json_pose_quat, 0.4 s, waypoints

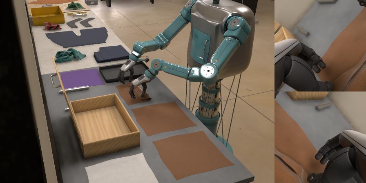R 572 -100 890, 2 0 -100, 98 22 2, 33, tips 15 23 124, 21 71 125, 4 71 125. L 566 96 887, 2 0 -100, -98 20 -2, 31, tips 15 -24 124, 21 -70 126, 4 -70 125. Base. Camera 1080 1492 1736, -30 -82 -48, -94 34 0
{"right": {"position": [0.572, -0.100, 0.890], "rotation": [0.006, 0.626, 0.780, 0.007], "gripper": 0.033, "thumb": [0.015, 0.023, 0.124], "index": [0.021, 0.071, 0.125], "middle": [0.004, 0.071, 0.125]}, "left": {"position": [0.566, 0.096, 0.887], "rotation": [0.008, -0.633, 0.774, -0.009], "gripper": 0.031, "thumb": [0.015, -0.024, 0.124], "index": [0.021, -0.070, 0.126], "middle": [0.004, -0.070, 0.125]}, "base": [0.000, 0.000, 0.000]}

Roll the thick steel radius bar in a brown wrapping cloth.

{"right": {"position": [0.580, -0.099, 0.906], "gripper": 0.042, "thumb": [0.015, 0.018, 0.124], "index": [0.021, 0.076, 0.125], "middle": [0.004, 0.077, 0.125]}, "left": {"position": [0.573, 0.097, 0.904], "gripper": 0.041, "thumb": [0.015, -0.018, 0.124], "index": [0.021, -0.076, 0.126], "middle": [0.004, -0.076, 0.125]}}
